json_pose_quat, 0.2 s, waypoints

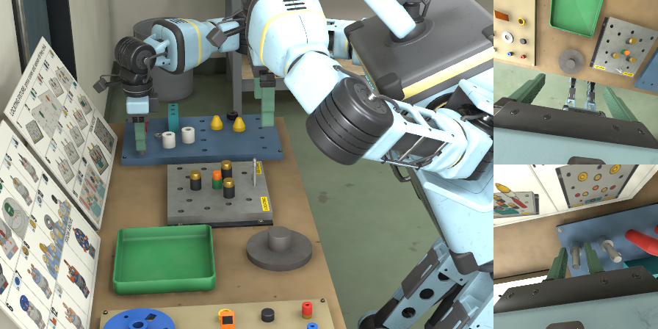R 642 -230 30, 1 -1 -100, 1 -100 1, 32. L 401 163 281, 0 0 -100, 0 -100 0, 110. Base. Camera 541 1476 855, -7 -88 -46, -100 9 0
{"right": {"position": [0.642, -0.230, 0.030], "rotation": [0.005, 1.000, 0.005, 0.004], "gripper": 0.032}, "left": {"position": [0.401, 0.163, 0.281], "rotation": [0.000, 1.000, 0.001, 0.000], "gripper": 0.110}, "base": [0.000, 0.000, 0.000]}

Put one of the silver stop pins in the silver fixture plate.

{"right": {"position": [0.642, -0.230, 0.020], "rotation": [0.004, 1.000, 0.005, 0.005]}}
